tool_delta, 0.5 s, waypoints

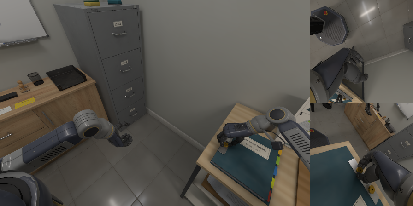R 346 551 320, 0 100 0, -97 0 26, 16, tips 15 31 124, 24 62 125, 6 62 125, -10 40 60, -21 39 54. L -136 495 362, 49 43 76, 17 -90 40, 47, tips 15 -16 124, 21 -78 125, 4 -78 125, -13 -78 122, -28 -80 109. Base. Camera 596, 0 66 75, 100 0 0

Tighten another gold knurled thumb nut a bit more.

R500500500500500536485t502522491i498490496m499489495r500501497l500502497 L500500500500500500499t500500500i500500500m500501500r500500500l500500500 B500500500
